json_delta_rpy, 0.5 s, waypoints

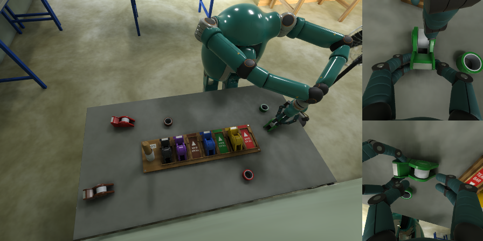R 512 105 97, -10 -3 -99, 53 -85 -3, 54, tips 0 -36 145, 12 35 146, -12 35 146. L 489 167 39, 23 -64 -73, -94 -34 1, 38, tips 0 28 145, 12 -28 146, -12 -28 146. Base. Camera 872 -544 879, -49 12 -87, 18 98 3

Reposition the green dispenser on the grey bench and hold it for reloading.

{"right": {"position": {"x": 6.3, "y": 1.5, "z": -19.7}, "rotation": {"roll": 0.2, "pitch": -0.2, "yaw": 0.0}, "thumb": {"thumb_x": 0.0, "thumb_y": -0.3, "thumb_z": 0.0}, "index": {"index_x": 0.0, "index_y": -0.2, "index_z": 0.0}, "middle": {"middle_x": 0.0, "middle_y": 0.5, "middle_z": -0.3}}, "left": {"position": {"x": -0.1, "y": -0.5, "z": -0.8}, "rotation": {"roll": 0.0, "pitch": 0.1, "yaw": -0.6}, "grip": 0.19, "thumb": {"thumb_x": 0.0, "thumb_y": -23.8, "thumb_z": -8.7}, "index": {"index_x": 0.0, "index_y": 19.7, "index_z": -5.8}, "middle": {"middle_x": 0.0, "middle_y": 19.7, "middle_z": -5.8}}}
